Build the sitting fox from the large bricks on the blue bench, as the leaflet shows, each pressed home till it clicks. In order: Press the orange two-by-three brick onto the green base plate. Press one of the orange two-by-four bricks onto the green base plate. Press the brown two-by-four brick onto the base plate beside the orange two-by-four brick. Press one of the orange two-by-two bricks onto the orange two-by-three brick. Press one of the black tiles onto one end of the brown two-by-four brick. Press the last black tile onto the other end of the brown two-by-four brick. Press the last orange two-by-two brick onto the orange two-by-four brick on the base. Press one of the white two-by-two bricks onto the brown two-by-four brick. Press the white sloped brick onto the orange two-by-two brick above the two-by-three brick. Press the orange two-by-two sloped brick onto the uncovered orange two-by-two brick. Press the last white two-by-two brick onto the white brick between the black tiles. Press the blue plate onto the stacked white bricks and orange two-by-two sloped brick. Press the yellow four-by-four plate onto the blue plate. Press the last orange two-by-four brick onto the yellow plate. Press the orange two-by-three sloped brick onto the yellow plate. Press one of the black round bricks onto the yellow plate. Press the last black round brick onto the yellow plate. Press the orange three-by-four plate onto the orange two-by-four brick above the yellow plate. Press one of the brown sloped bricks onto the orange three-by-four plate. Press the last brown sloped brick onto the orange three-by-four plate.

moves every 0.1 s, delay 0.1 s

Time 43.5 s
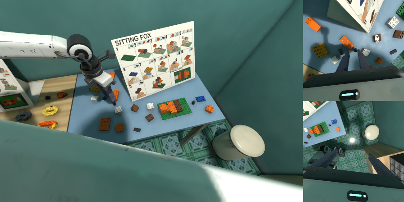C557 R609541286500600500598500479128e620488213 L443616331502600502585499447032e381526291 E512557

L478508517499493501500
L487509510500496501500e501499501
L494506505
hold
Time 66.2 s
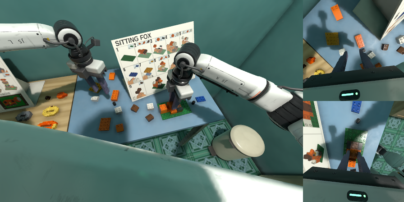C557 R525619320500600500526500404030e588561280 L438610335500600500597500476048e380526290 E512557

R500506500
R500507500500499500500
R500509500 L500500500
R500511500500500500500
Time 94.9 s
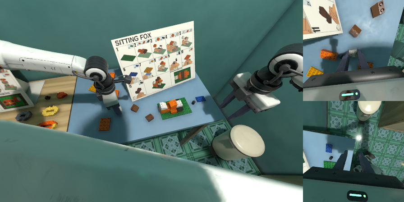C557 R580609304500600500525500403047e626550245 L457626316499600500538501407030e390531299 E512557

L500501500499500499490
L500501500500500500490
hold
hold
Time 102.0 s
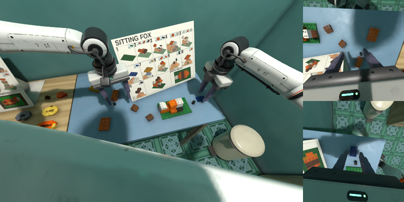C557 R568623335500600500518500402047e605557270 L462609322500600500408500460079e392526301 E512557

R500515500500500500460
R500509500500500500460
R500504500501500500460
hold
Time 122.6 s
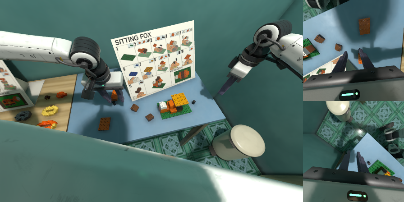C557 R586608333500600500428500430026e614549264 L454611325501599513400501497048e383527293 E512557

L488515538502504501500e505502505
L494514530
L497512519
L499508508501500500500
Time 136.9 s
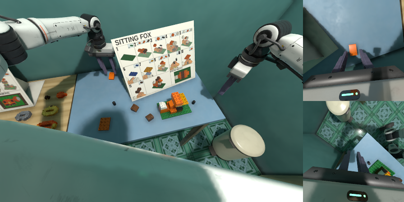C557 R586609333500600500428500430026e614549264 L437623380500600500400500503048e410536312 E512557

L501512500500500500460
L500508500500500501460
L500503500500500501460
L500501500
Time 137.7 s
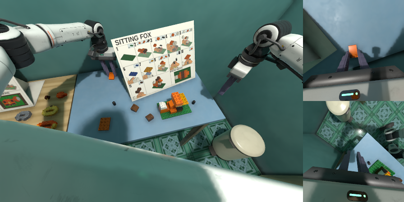C557 R586609333500600500428500430026e614549264 L437626380500600500400500502030e412538312 E512557

hold
hold
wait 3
L499486499500497500500
L498472498500494500500
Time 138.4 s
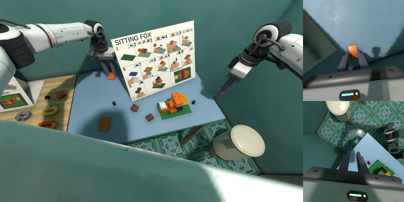C557 R586609333500600500428500430026e614549264 L437625380500600500400500502030e411537312 E512557

L494462494500485499500
L489460488500477499500
L486468479500475500500
L487479470499475500500
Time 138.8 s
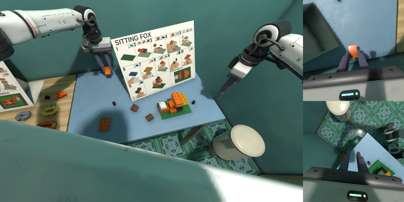C557 R586609333500600500428500430026e614549264 L434609376500600501403501476030e400528307 E512557

L493488457499471500500e465488475
L500493446499468500500e464491471
L505496441499466500500e468495471
L509498441499465499500e473499473
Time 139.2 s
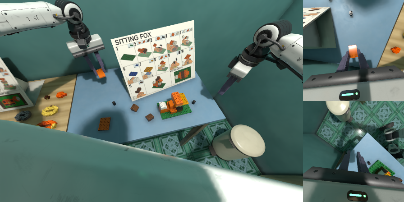C557 R586608333500600500428500430026e614549264 L431604356499600501423500436030e385524295 E512557

L515500443499465499500e480500478
L522500446499466499500
L532499452498466499500
L542498461498465499500
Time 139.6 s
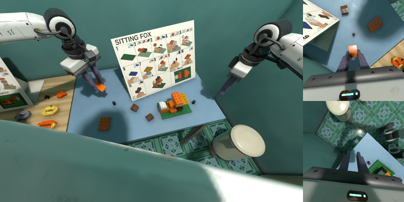C557 R586608333500600500428500430026e614549264 L439603331500600501466501406030e379524288 E512557

L551497472499465500500
L557496483500467500500e537486534
L560496492500475499500e544486535
L561496498499483499500e549489533
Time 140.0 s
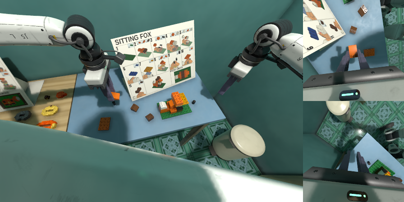C557 R586608333500600500428500430026e614549264 L462602321499600501515501401030e394519302 E512557

L563496502499491499500e555492530
L564495503
L563495503
L563495503
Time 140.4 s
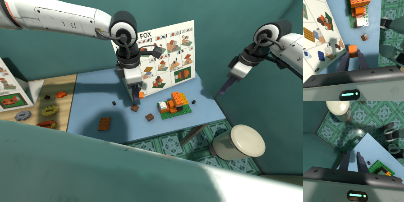C557 R586608333500600500428500430026e614549264 L489600321499600499526500403030e420516313 E512557

L563496504
L563496504
L561496504
L558497503e555503495
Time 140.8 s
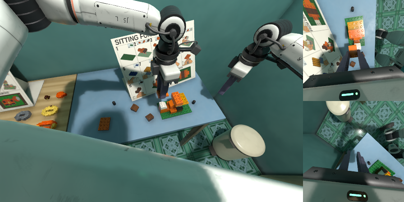C557 R586608333500600500428500430026e614549264 L517598322499600499526499403030e447518315 E512557

L550500503e547503492
L539505503
L523512503
L509516503
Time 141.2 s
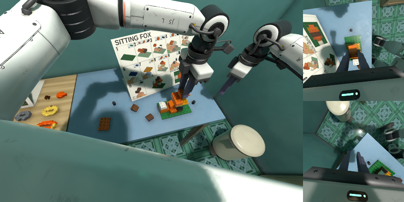C557 R586608333500600500428500430026e614549264 L537600323499600499526500403030e464521312 E512557

L501511502
hold
hold
hold
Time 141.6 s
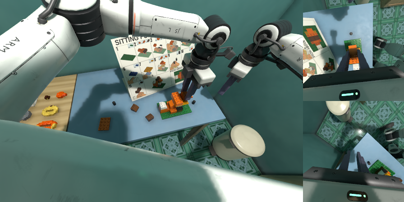C557 R586608333500600500428500430026e614549264 L538603323500600500526500403030e465522312 E512557

hold
L498503500
L496506499
L497508499
L499507500
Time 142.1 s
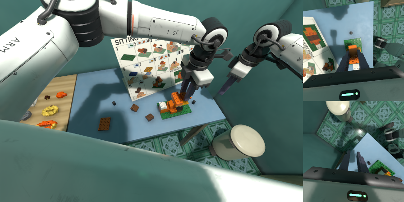C557 R586608333500600500428500430026e614549264 L537605323500600500525500403030e464523313 E512557

L500507500
L500507500
L500509500
L500511500
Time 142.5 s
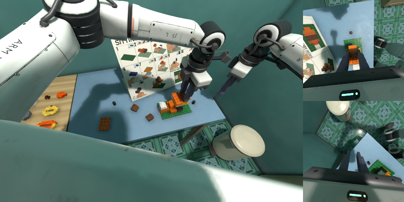C557 R586608333500600500428500430026e614549264 L537607323500600500525500403030e464524313 E512557

hold
hold
L500504500
L500500500500500500510
L500499500500500500509
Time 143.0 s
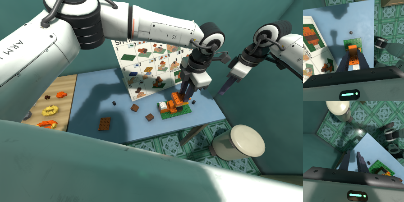C557 R586608333500600500428500430026e614549264 L536606323500600500525500403030e464524313 E512557

L500498500
hold
hold
hold
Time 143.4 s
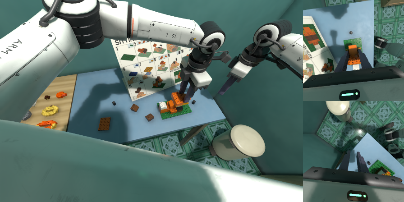C557 R586608333500600500428500430026e614549264 L536606323500600500525500403039e464524313 E512557

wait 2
L499489500
L496480500
L482482501500498500500
L466490501500497500494
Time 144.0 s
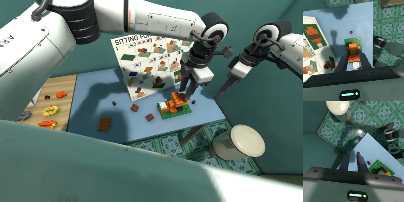C557 R586608333500600500428500430026e614549264 L533600323500600500527500404039e460520314 E512557

L451496503500496500500
L442500503500496500489
L439503503499495500500
L438504503499495501486e443496496
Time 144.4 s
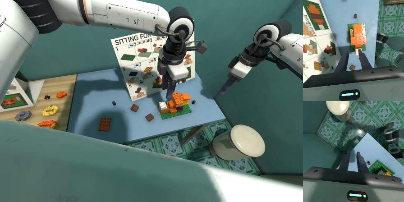C557 R586608333500600500428500430026e614549264 L506600325501600500534500406039e436518316 E512557

L437505503499495501500e444496491
L438506503500495501500
L438509504500495501500
L439512503499495501500
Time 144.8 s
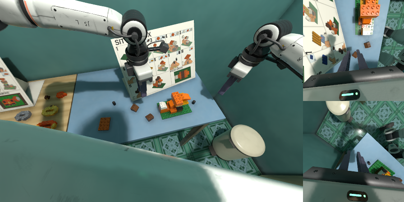C557 R586608333500600500428500430026e614549264 L479603326501600501541500409025e410518310 E512557

L441517503499495501500
L445522503500495501500
L454526502500495501500
L464526501500496501500e478510484
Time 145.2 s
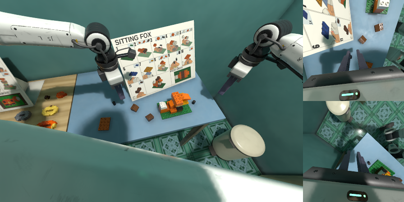C557 R586608333500600500428500430026e614549264 L457613327501600500548500412025e391524300 E512557

L475523501e487506490
L486517501500499500500
L493510501
hold
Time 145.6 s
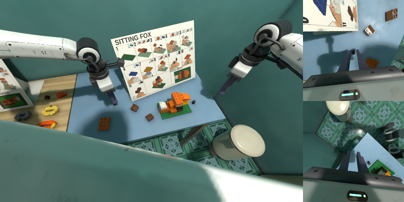C557 R586608333500600500428500430026e614549264 L451619328501600500549500413025e387526297 E512557

L500500500500500501500
hold
hold
L501503500
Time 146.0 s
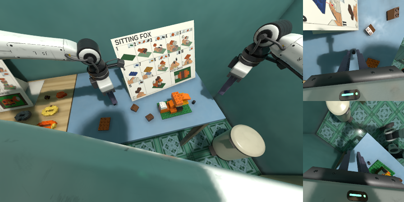C557 R586608333500600500428500430026e614549264 L451619328500600500549500413025e387526297 E512557

L501507500
L500508500
L500507500
hold
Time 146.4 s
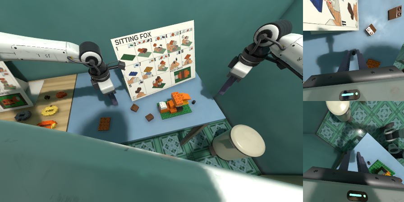C557 R586608333500600500428500430026e614549264 L451622328500600500549500413025e388527298 E512557

L500501500
L500500500500500500475
hold
hold
hold
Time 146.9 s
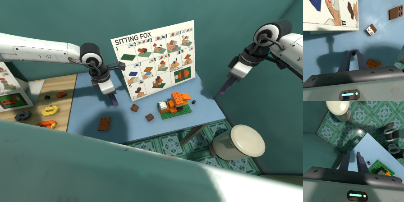C557 R586608333500600500428500430026e614549264 L451622328500600500549500413008e388527298 E512557

hold
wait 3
L506489500500499500500
L515478500500497500500
L529471501500494500500
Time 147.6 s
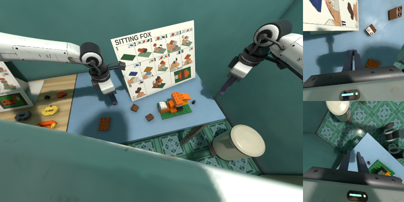C557 R586608333500600500428500430026e614549264 L453619327500600500550500413008e390526299 E512557

L541469502500491500500
L549469503500489500500e537482522
L553471502500489500500e544482522
L555474502500490499500e545485519
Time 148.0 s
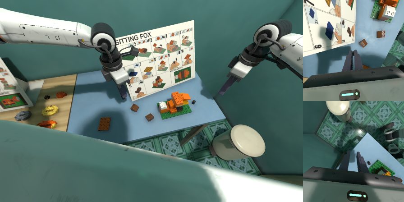C557 R586608333500600500428500430026e614549264 L472606328499600500562500421008e405519308 E512557

L555477502500490499500
L557480503500489499500
L558484502500489500500
L559489502500490500500
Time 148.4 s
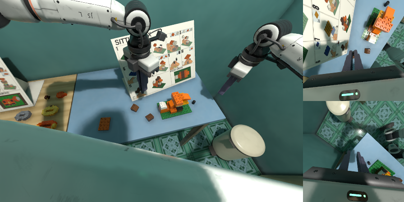C557 R586608333500600500428500430026e614549264 L497596329500600500574500432008e428514314 E512557

L559493502501490499500
L557497502501490499500
L553500503501491499500
L545504503501493499500
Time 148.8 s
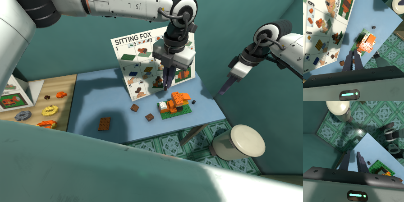C557 R586608333500600500428500430026e614549264 L522593330499600499583500445008e453516314 E512557

L534508502501495499500
L518514502
L506517502
L500511501
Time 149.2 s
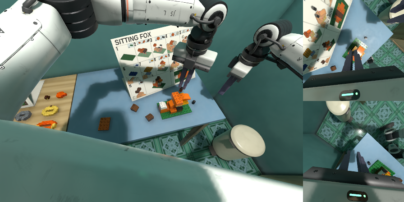C557 R586608333500600500428500430026e614549264 L534597331500600500586500450008e462520313 E512557

hold
hold
L500500500
L500501500
L499503499
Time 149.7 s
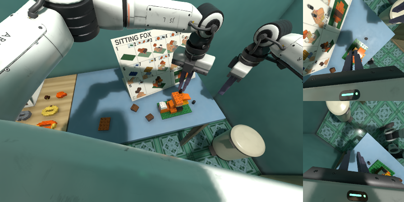C557 R586608333500600500428500430026e614549264 L534599331500600500586500450008e462520313 E512557

L498506498500501500500
L499507498
L500507499
L500507500
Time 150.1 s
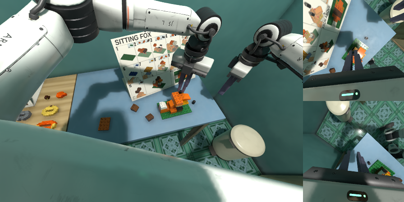C557 R586608333500600500428500430026e614549264 L534602330500600500586500449008e462521313 E512557

L500508500e503502500
L500511500e502503500
L500514499e501504500
hold
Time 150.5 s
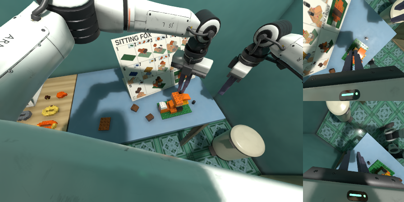C557 R586608333500600500428500430026e614549265 L534602331500600500586500449008e462521313 E512557

hold
hold
hold
L500504499
L500500499500500500510
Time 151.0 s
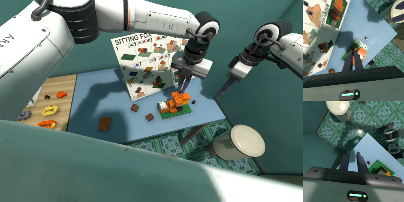C557 R586608333500600500428500430026e614549264 L534603330500600500586500449008e462521313 E512557

L500499499500500500509
L500498500
hold
hold
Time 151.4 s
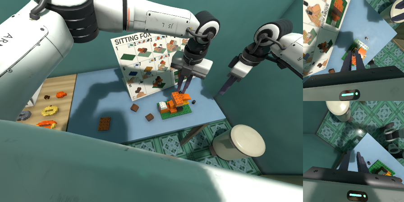C557 R586608333500600500428500430026e614549264 L534603330500600500586500449018e462521313 E512557

hold
hold
hold
R488500498500496500500 L495493498
R475500495500492500500 L487488496500499500510
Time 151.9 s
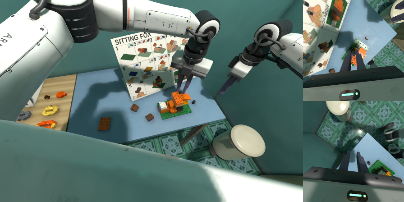C557 R584608333500600500430500429026e614549264 L533601330500600500586500449017e461520313 E512557

R461506492500487500500 L471490492500495500500
R453514490500484500500 L457497487500492500529
R453518491500484500500 L448502484499490500500
R460517492500486500500 L444505483499490500540
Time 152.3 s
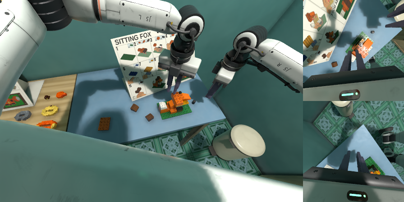C557 R566613329500600500447500415026e609553268 L516599325501600501591500458032e443515315 E512557

R472516494500490501500 L443506482499489501532
R483514497500494501500 L443506482499489501500
R493509498 L443506482499489501500
R498503499500499500500 L443506483499489501500e447496484
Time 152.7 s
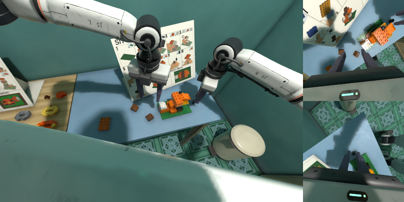C557 R557619327500600500456500410026e606556270 L488602316501600500597499476064e419513312 E512557

L443507483500489501500
L445507483500490501500
L451508484499491501500
L459508487499492501500
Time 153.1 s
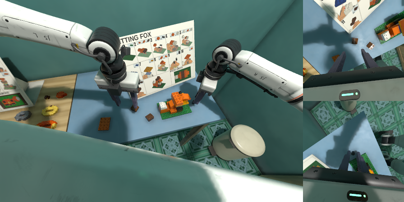C557 R557619327500600500457500410026e606556270 L468605310501600501599499489064e396515302 E512557

L471509491499495501500
L481509494499497501500
L491506497
L497503499500500501500
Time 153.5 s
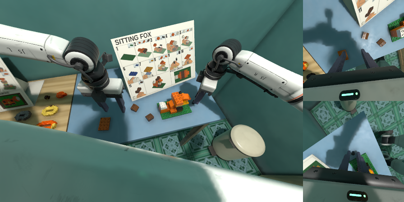C557 R557619327500600500456500410026e606556270 L459608307501600500600499494064e388518296 E512557

hold
hold
R500503500
R501507500
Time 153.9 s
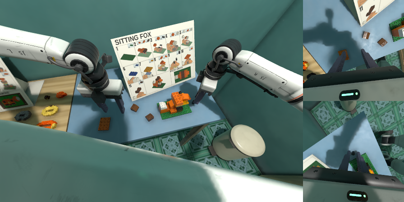C557 R557620327500600500456500410026e606556270 L459608307500600500600500494064e388518296 E512557

R501508500
R500507500
hold
hold
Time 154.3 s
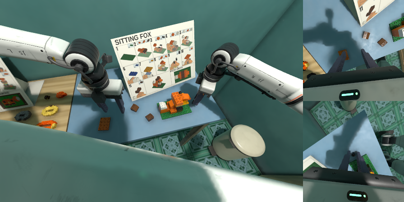C557 R557622327500600500456500410026e606557270 L459608307500600500600500494064e388518296 E512557

R500500500500500500474
hold
hold
hold
hold
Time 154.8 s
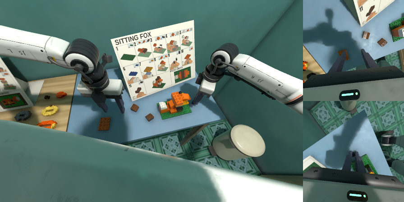C557 R557622327500600500456500410008e606557270 L459608307500600500600500494064e388518296 E512557

hold
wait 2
R499488496500501500500
R496474490
R491464478500502500500
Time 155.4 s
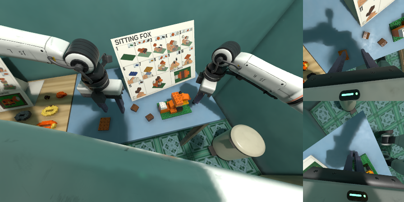C557 R556616325500600501456501410007e607555270 L459608307500600500600500494064e388518296 E512557

R484460469499503500500
R475459474499504500500e499477508
R468462485499503500500e490470517
R467473494499502500500e482472521
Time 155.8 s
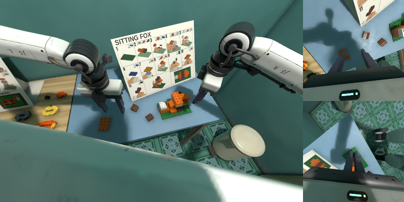C557 R544598315500600501451501413007e607546273 L459609307500600500600500494064e388518297 E512557

R471485499499502500500e482484517
R483501501e487497510
R494513501
R499511501
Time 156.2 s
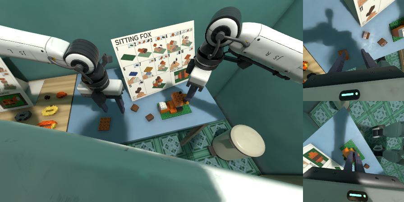C557 R538598315500600500450500414007e602543277 L459608307500600500600500494064e388518296 E512557

R500504500
hold
hold
R499503501
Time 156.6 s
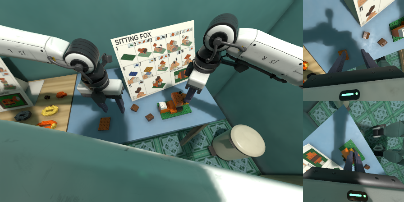C557 R538599315500600500450500414007e602543277 L459608307500600500600500494064e388518296 E512557

R498506501
R498507501
R499506501
R500507500
